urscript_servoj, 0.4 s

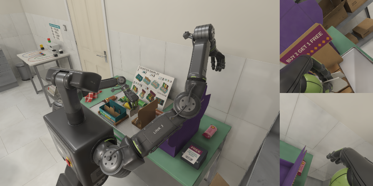R joints 121 23 -66 43 -116 102 -155, 601 -260 1381, 0 0 -100, 98 -19 0, 96, tips 15 -12 123, 21 106 124, 4 106 125, -13 107 122, -28 104 102. L joints 70 49 -69 81 115 -73 -66, 504 197 968, 0 -10 -100, 1 100 -10, 0, tips 15 -39 124, 24 -53 125, 6 -53 125, -10 -40 61, -21 -40 55. Torso joints 452. Base. Camera -154 -540 1732, 60 60 -54, 69 -72 -2
servoj([2.1144, 0.3938, -1.1584, 0.7498, -2.0224, 1.7867, -2.7034]) # right
rq_move(0) # right
set_thumb([0.015, -0.012, 0.123]) # right
set_index([0.021, 0.106, 0.124]) # right
set_middle([0.004, 0.106, 0.125]) # right
set_ring([-0.013, 0.107, 0.122]) # right
set_little([-0.028, 0.104, 0.102]) # right
servoj([1.2239, 0.8552, -1.2083, 1.4160, 1.9988, -1.2782, -1.1522]) # left
rq_move(255) # left
set_thumb([0.015, -0.039, 0.124]) # left
set_index([0.024, -0.053, 0.125]) # left
set_middle([0.006, -0.053, 0.125]) # left
set_ring([-0.010, -0.040, 0.061]) # left
set_little([-0.021, -0.040, 0.055]) # left
set_torso([0.452])
set_base([0.000, 0.000, 0.0000])

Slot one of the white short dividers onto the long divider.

servoj([2.1148, 0.3926, -1.1587, 0.7472, -2.0228, 1.7859, -2.7046]) # right
servoj([1.2874, 1.0376, -1.1525, 1.5214, 2.0774, -1.4140, -1.1370]) # left
set_thumb([0.016, -0.048, 0.121]) # left
set_index([0.023, -0.049, 0.124]) # left
set_middle([0.006, -0.049, 0.123]) # left
set_ring([-0.010, -0.041, 0.057]) # left
set_little([-0.021, -0.041, 0.052]) # left
set_base([0.000, 0.000, -0.0001])
